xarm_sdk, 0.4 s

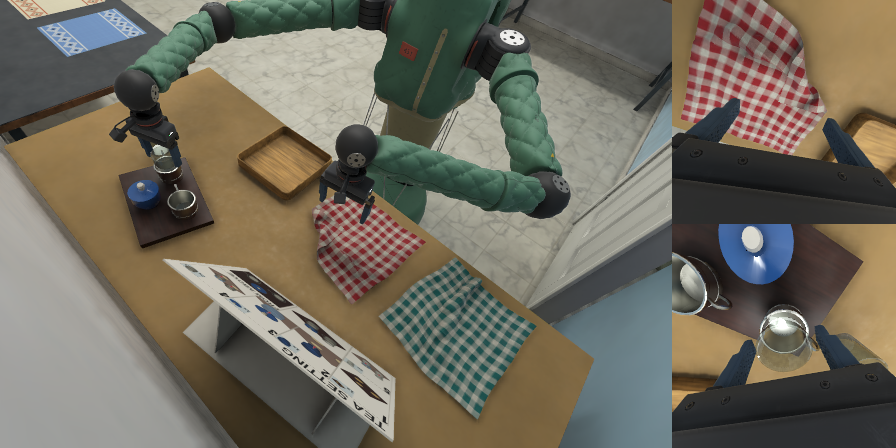R 932 -419 896, 0 0 -100, 18 -98 0, 79. L 813 87 932, 0 0 -100, 0 -100 0, 110. Base. Camera 1325 276 1618, -54 -21 -81, -51 85 12
right.set_servo_cartesian([932.0, -419.3, 895.7, 179.9, 0.2, 10.2])
right.set_gripper_position(607)
left.set_servo_cartesian([813.1, 87.0, 932.1, -179.9, 0.1, 0.0])
left.set_gripper_position(850)
base.move(0.0, 0.0, 0.0)

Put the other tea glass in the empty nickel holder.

right.set_servo_cartesian([932.1, -418.9, 902.5, 180.1, 0.2, 10.2])
right.set_gripper_position(622)
left.set_servo_cartesian([813.3, 87.0, 931.9, -179.9, 0.1, 0.0])
